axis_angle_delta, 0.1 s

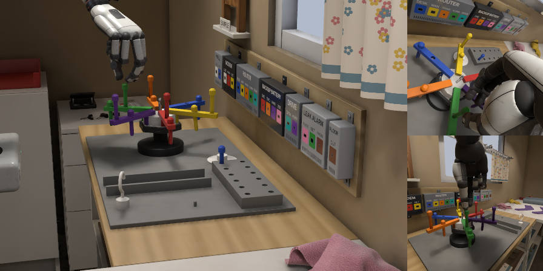R 484 86 221, -3 0 -100, 64 -77 -2, 23, tips 21 44 177, 34 89 178, 9 89 178, -14 57 88, -31 58 79. Base. Camera 243 -1760 583, 23 93 -28, 97 -24 0

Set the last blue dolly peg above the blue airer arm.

position: 1.5 -2.2 1.9; rotation: -0.03 0.01 1.00 1.5; gripper: 2.4; thumb: 0.0 0.0 0.0; index: 0.0 0.0 0.0; middle: 0.0 0.0 0.0; ring: 0.0 0.0 0.3; little: 0.2 -0.3 0.4
